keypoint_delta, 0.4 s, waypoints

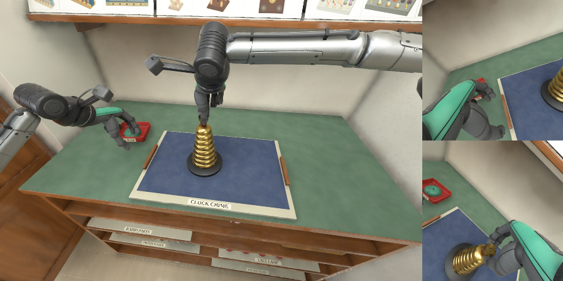R -18 270 394, 0 100 -1, -4 1 100, 19, tips 14 29 124, 24 64 126, 6 63 125, -10 40 59, -21 40 54. L -244 338 380, 29 96 0, 5 -1 -100, 59, tips 15 -10 124, 24 -84 126, 6 -84 125, -10 -40 66, -21 -39 59. Base. Camera 485, 0 68 74, 100 -1 0

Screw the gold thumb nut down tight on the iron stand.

R499500498474499506529499498t500499500i500501500m500502500r500500500l500500500 L500500500500501496499501505t500501500i500500500r500500500l500500499
